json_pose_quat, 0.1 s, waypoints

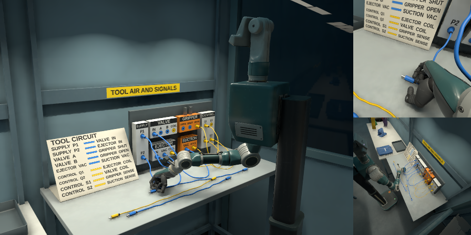R 517 53 4, 4 47 -88, 98 -19 -5, 15, tips 17 26 107, 17 68 108, 6 44 74, -10 40 66, -22 39 60. Base. Camera -340 1050 661, 58 -79 -21, -81 -59 1
{"arm": {"position": [0.517, 0.053, 0.004], "rotation": [0.174, -0.751, -0.613, -0.171], "gripper": 0.015, "thumb": [0.017, 0.026, 0.107], "index": [0.017, 0.068, 0.108], "middle": [0.006, 0.044, 0.074], "ring": [-0.010, 0.040, 0.066], "little": [-0.022, 0.039, 0.060]}, "base": [0.000, 0.000, 0.000]}

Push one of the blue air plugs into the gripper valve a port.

{"arm": {"position": [0.517, 0.053, -0.004], "rotation": [0.175, -0.751, -0.613, -0.171], "ring": [-0.010, 0.040, 0.064], "little": [-0.021, 0.039, 0.060]}}
